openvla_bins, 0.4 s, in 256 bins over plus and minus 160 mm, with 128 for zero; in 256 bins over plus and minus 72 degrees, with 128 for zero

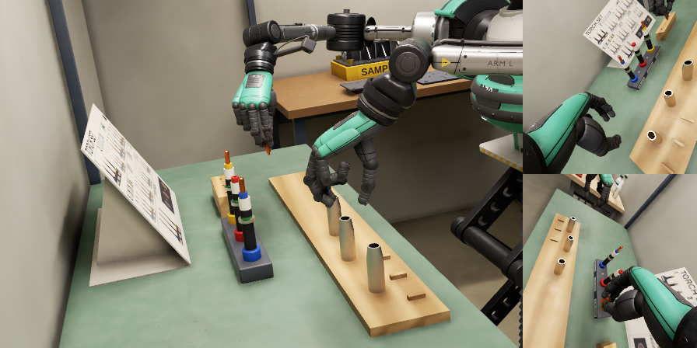R 11 -70 1264, 13 93 33, -29 36 -89, 1, tips 15 39 124, 24 55 126, 6 53 125, -10 42 58, -22 41 53. L 124 32 912, 13 94 31, 94 -2 -34, 34, tips 15 -22 124, 24 -71 125, 6 -71 125, -10 -40 66, -21 -39 59. Base. Camera 519, -12 -94 -32

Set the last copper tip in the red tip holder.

90 138 70 125 108 121 0 128 128 128 128 128 128 128 128 128 128 128 128 128 128 128 128 128 128 128 128 128 91 128 128 128 128 128 128 128 128 128 128 128 128 128 128 128 128 128 128
